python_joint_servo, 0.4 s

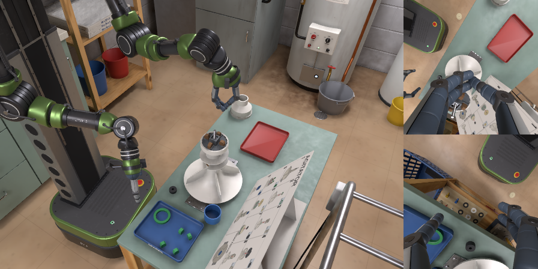R joints -18 -9 90 -40 -74 -96, 420 -182 792, 0 0 -100, -55 84 0, 99, tips 0 -59 146, 12 57 147, -12 58 147. L joints -18 24 89 -25 -82 -143, 638 89 1027, 0 0 -100, 92 39 0, 0, tips 0 4 144, 12 -4 146, -12 -4 146. Torso joints 736. Base. Camera 895 -697 1722, -28 64 -71, 92 40 0
right.servo_j([-0.316, -0.149, 1.578, -0.700, -1.292, -1.680])
right.gripper.move(0.099)
right.move_thumb(0.000, -0.059, 0.146)
right.move_index(0.012, 0.057, 0.147)
right.move_middle(-0.012, 0.058, 0.147)
left.servo_j([-0.311, 0.416, 1.562, -0.438, -1.430, -2.487])
left.gripper.move(0.000)
left.move_thumb(0.000, 0.004, 0.144)
left.move_index(0.012, -0.004, 0.146)
left.move_middle(-0.012, -0.004, 0.146)
torso.move(0.736)
base.move(0.000, 0.000, 0.000)

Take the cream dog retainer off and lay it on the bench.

right.servo_j([-0.319, -0.155, 1.586, -0.700, -1.294, -1.679])
right.gripper.move(0.100)
left.servo_j([-0.313, 0.410, 1.574, -0.439, -1.435, -2.489])
left.move_index(0.012, -0.002, 0.146)
left.move_middle(-0.012, -0.002, 0.146)
base.move(-0.001, 0.011, 0.112)
